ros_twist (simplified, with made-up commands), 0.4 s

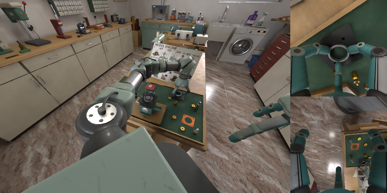R 383 -2 292, 0 0 -100, 0 100 0, 142, tips 0 -82 147, 71 41 147, -71 41 147. L 573 407 25, 0 0 -100, 58 -82 0, 45, tips 0 31 133, 26 -15 132, -26 -15 132. Base. Head 59 45. Camera 69 72 538, 37 61 -71, 85 -52 0

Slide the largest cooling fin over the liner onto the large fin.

right_twist: {linear: {x: -0.001, y: 0.000, z: 0.000}, angular: {x: 0.00, y: 0.00, z: 0.00}}
right_gripper: {position: 0.142}
right_thumb: {thumb_x: 0.000, thumb_y: 0.000, thumb_z: 0.000}
right_index: {index_x: 0.000, index_y: 0.000, index_z: 0.000}
right_middle: {middle_x: 0.000, middle_y: 0.000, middle_z: 0.000}
left_twist: {linear: {x: -0.152, y: -0.003, z: 0.146}, angular: {x: 0.00, y: 0.00, z: 0.00}}
left_gripper: {position: 0.030}
left_thumb: {thumb_x: 0.000, thumb_y: -0.005, thumb_z: -0.003}
left_index: {index_x: -0.007, index_y: 0.006, index_z: -0.003}
left_middle: {middle_x: 0.007, middle_y: 0.006, middle_z: -0.005}
cmd_vel: {linear: {x: 0.000, y: 0.000}, angular: {z: 0.000}}
head: {pan: 0.00, tilt: 0.00}
